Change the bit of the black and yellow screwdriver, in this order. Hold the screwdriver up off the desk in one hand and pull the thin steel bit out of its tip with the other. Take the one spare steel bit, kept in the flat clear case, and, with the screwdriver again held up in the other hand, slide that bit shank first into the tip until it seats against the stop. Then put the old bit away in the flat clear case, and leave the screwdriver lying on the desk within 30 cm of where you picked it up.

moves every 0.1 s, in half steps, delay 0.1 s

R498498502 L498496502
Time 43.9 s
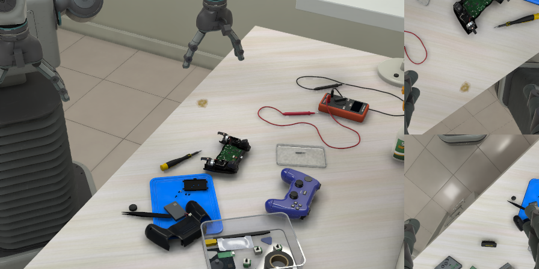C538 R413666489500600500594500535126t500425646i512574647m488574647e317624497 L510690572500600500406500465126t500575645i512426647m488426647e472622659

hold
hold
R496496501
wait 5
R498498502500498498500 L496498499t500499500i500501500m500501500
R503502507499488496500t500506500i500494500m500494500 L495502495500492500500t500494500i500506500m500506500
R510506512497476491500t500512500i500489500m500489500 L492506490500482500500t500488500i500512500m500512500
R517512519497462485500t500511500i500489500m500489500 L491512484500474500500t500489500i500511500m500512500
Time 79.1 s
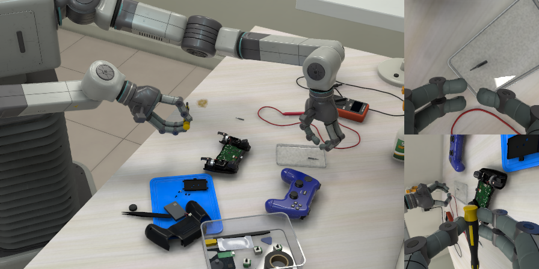C538 R491716537587550496450587497010t500487644i512513646m488514646e353675502 L582738541511599488433516573011t500514629i512487631m488487631e501691606

L487516494500496500500
L485524491500496500500
L485526493500496500500
L489524496500496500500
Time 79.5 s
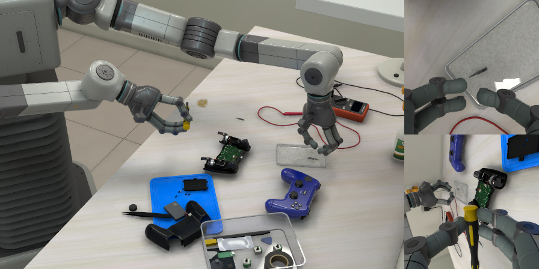C538 R491716537587550496450587497010t500487644i512513646m488514646e353675502 L581741540511599489432516571011t500514629i512487631m488487631e500693606

L492518501
L496510501
L496504501
hold
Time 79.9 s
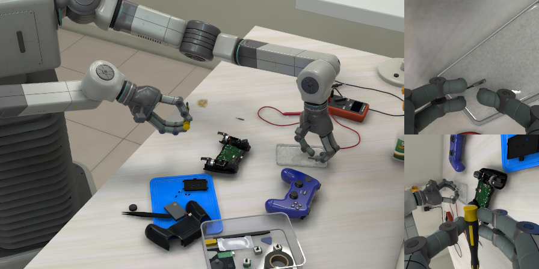C538 R491716537587550496450587497010t500487644i512513646m488514646e353675502 L579746539512599489430516570011t500514629i512487631m488487631e499695606

hold
L497496504
hold
Lt500497500i500503500m500503500
L497500504t500494500i500505500m500505500
Rt500527485m500474486 L497502504i500505500m500505500
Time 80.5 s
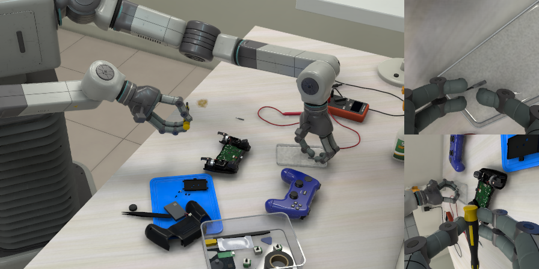C538 R491716537587550496450587497010t500487644i512513646m488514646e353675502 L579747539512599489430516570008t500513629i512488631m488488631e499695606

L496502501t500496500i500505500m500505500
L496502501t500497500i500505500m500505500
Lt500497501
Lt500499499i500503498m500502499
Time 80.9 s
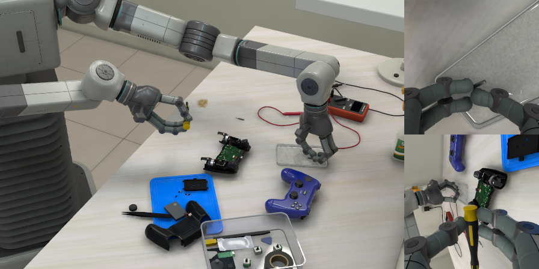C538 R491716537587550496450587497010t500486644i512513646m488513646e353675502 L579748539512599489430516570000t500507629i512494631m488495630e499695606

Lt500491494i500509494m500508495
Lt500485488i500514490m500513491
Lt500484488i500515490m500514491
Lt500488491i500512492
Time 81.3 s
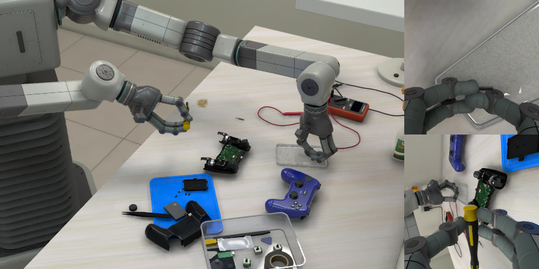C538 R491716537587550496450587497010t500486644i512513646m488513645e353675502 L580748539512599489430516570000t500501625i512501627m488498628e499695606

L496494501t500492495i500506497m500511495
L495492503t500498498i500499499m500506497
L497490504500502502500t500507503i500490503m500496501
L499484506502508502500t500514505i500485504m500489502
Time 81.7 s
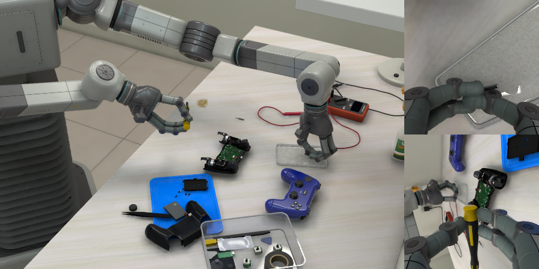C538 R491716537587550496450587497010t500486644i512513646m488513645e353675502 L579747539511599489430516570000t500500624i512503626m488498628e499695606

L499478506506514503500t500514505i500484504m500490502
L501478506508520503500i500485505m500491503
L503480507509526506500
L503482507509530508500i500497501
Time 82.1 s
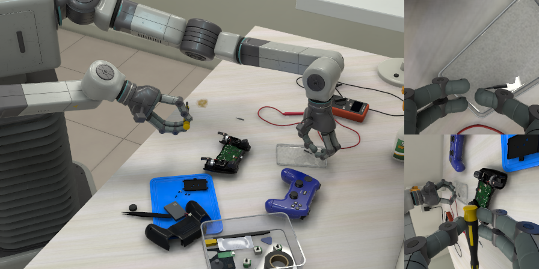C538 R491716537587550496450587497010t500486644i512513646m488513645e353675502 L580744540507599492439511579008t500513629i512489630m488488630e500692602

L501482506509528508500
L501484508507522505500
L497486506506516503500
hold
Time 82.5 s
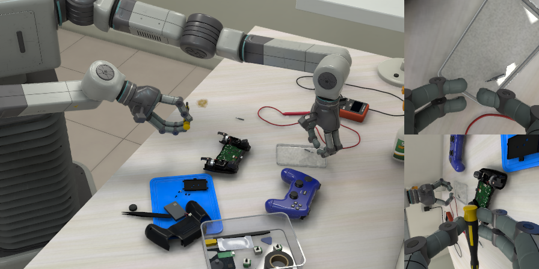C538 R491716537587550496450587497010t500486644i512513646m488513645e353675502 L582742541501600496453504588010t500514629i512487631m488487630e500684594

L493494505500502500500
hold
L495496503500500500500
hold
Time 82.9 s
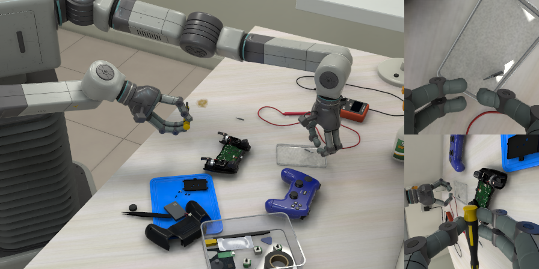C538 R491716537587550496450587497010t500486644i512513646m488513645e353675502 L582741541500600497457502590010t500514629i512487631m488487630e500683593

hold
L487488504500506498500
L483478505500514498500
L479468506502522500500
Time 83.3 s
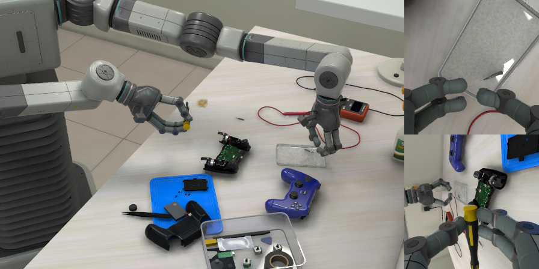C538 R491716537587550496450587497010t500486644i512513646m488513645e353675502 L581740541501600498460502591010t500514629i512487631m488487630e500683593

L475460506502528500500
L473460503502532500500
L475462506502530500500
L479468502500524500500
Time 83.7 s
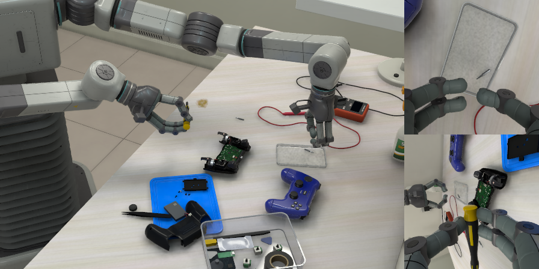C538 R491716537587550496450587497010t500486644i512513646m488513645e353675502 L577733541500600499480501598010t500514629i512487631m488487630e501685598

L485476503500516500500
L489486502500508500500
L493492503
hold
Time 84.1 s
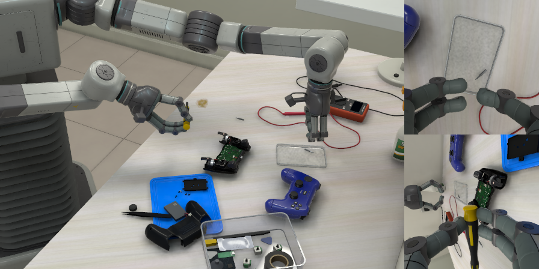C538 R491716537587550496450587497010t500486644i512513646m488513645e353675502 L575729541501600500490500599010t500514629i512487631m488487630e501685601

hold
Lt500500501
Lt500507507i500493507m500493507
Lt500525516i500474516m500474516
Lt500544517i500459517m500459517
Lt500549509i500453509m500453509
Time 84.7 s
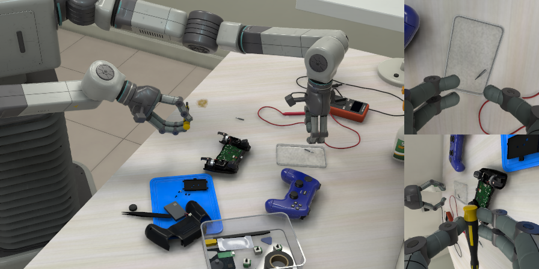C538 R491716537587550496450587497010t500486644i512513646m488513645e353675502 L575729542500600500490500599041t500529642i512471643m488472643e501685601

Lt500537500i500467501m500467501
Li500479498m500479498
Li500489498m500489498
hold
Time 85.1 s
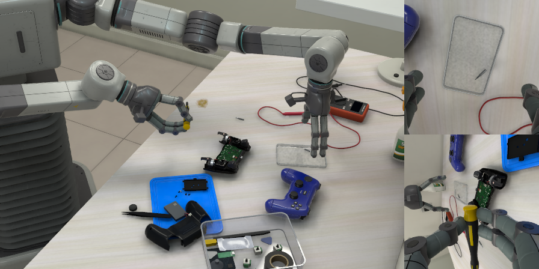C538 R491716537587550496450587497010t500486644i512513646m488513645e353675502 L575729542500600500490500599126t500573646i512429648m488429647e501685601

hold
Lt500496500i500503500m500503500
Lt500489500i500509500m500508500
Lt500488500i500511500m500511500
Lt500490499i500510499m500511499
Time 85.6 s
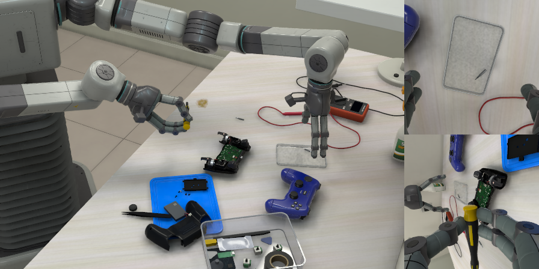C538 R491716537587550496450587497010t500486644i512513646m488513645e353675502 L575729542500600500490500599122t500569646i512430647m488430647e501685601

Lt500493499i500510499m500510499
Lt500495500i500511500m500511500
Lt500495500i500512500m500512500
Lt500495500i500512500m500512500
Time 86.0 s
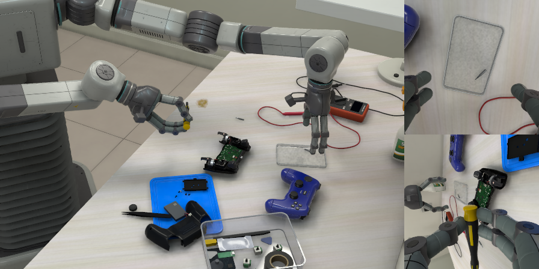C538 R491716537587550496450587497010t500486644i512513646m488513645e353675502 L575729542500600500490500599099t500559645i512442647m488443646e501685601

Lt500493500i500511500m500512500
Lt500492500i500512500m500512500
Lt500492500i500512500m500512500
Lt500491500i500512500m500512500
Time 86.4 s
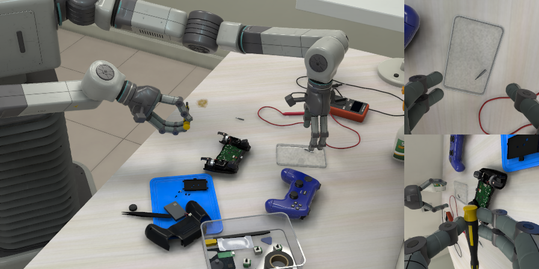C538 R491716537587550496450587497010t500486644i512513646m488513645e353675502 L575729542500600500490500599076t500551645i512458647m488459647e501685601

Lt500491500i500510500m500506500
Lt500491500i500505500m500505500
Lt500489500i500504500m500504500
Rt500528484i500476488m500475487 Lt500496500i500501500m500501500
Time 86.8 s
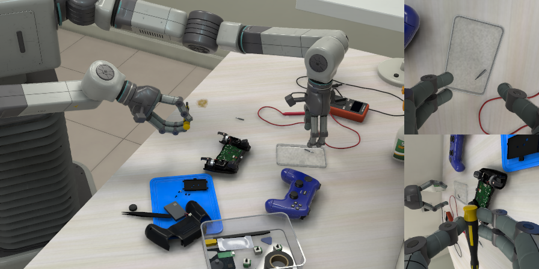C538 R491716537587550496450587497010t500486644i512513646m488513645e353675502 L575729542500600500490500599056t500541646i512469647m488468647e501685601

Lt500492498i500509498m500508498
Lt500498500i500501500m500502500
Lt500496500
Lt500494500i500503500m500504500
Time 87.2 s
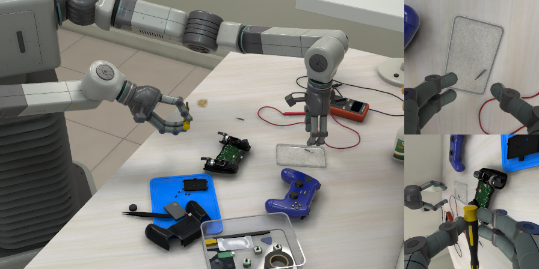C538 R491716537587550496450587497010t500486644i512513646m488513646e353675502 L575729542500600500490500599041t500532645i512474646m488474646e501685601

Lt500484496i500511497m500511497
Lt500499500i500499500m500499500
Li500495501m500495501
Lt500507502
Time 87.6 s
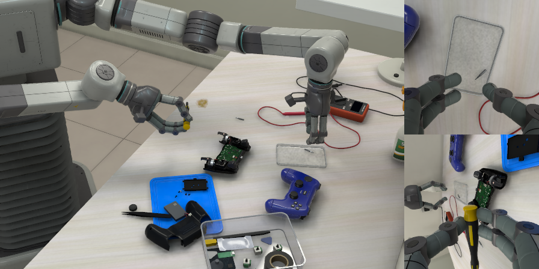C538 R491716537587550496450587497010t500486644i512513646m488513646e353675502 L575729542500600500490500599029t500524644i512478646m488478645e501685601

hold
hold
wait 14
L496498501500502500500
L496500501500508500500
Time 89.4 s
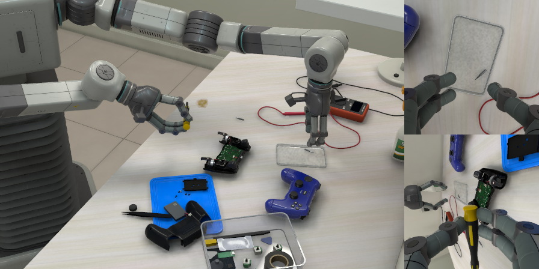C538 R491716537587550496450587497010t500486644i512513646m488513646e353675502 L575729542500600500490500599039t500529645i512473647m488473647e501685601

L496504501502514500500
L494510501502522500500
L492514501502528498500
L492514501502530498500
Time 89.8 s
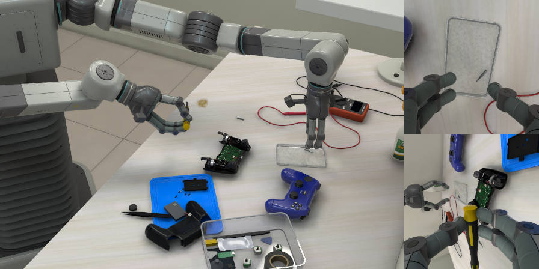C538 R491716537587550496450587497010t500486644i512513646m488513646e353675502 L574732541500600501503499600039t500529645i512473647m488473647e501685600

L494514501502532500500
L494516501502534500500
L492516501502530500500
L494510501500524500500
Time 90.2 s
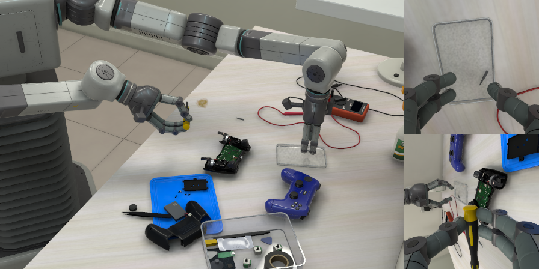C538 R491716537587550496450587497010t500486644i512513646m488513646e353675502 L574736541501600503527497596039t500529645i512473647m488473647e501686600

L496504501500516500500
L495500503500510498500
hold
L496496501500500500500
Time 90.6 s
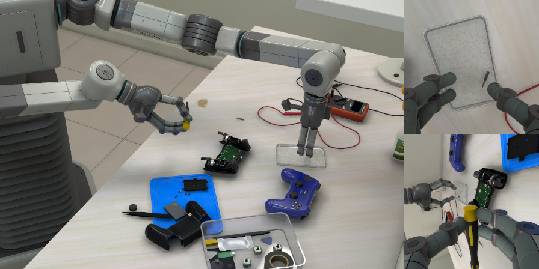C538 R491716537587550496450587497010t500486644i512513646m488513646e353675502 L574738541501600503537497593039t500529645i512473647m488473647e501687601

L496496501
hold
hold
L495500503
L495504503
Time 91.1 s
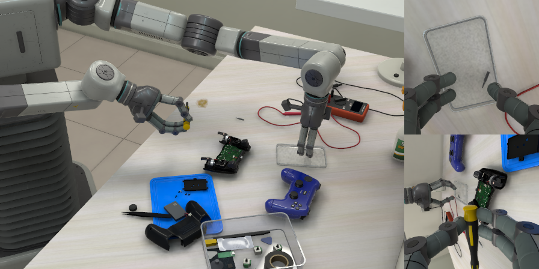C538 R491716537587550496450587497010t500486644i512513646m488513646e353675502 L574738541501600503537497593039t500529645i512473647m488473647e501687601

L496508501
L496508501
L496508501
L497506504
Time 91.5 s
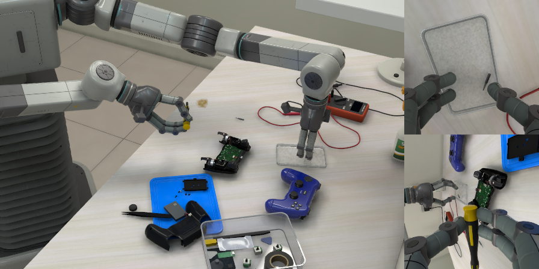C538 R491716537587550496450587497010t500486644i512513646m488513646e353675502 L573740541501600503537497593039t500529645i512473647m488473647e501688601

L497506504
L495504503498498500500
L496502501
L498502502
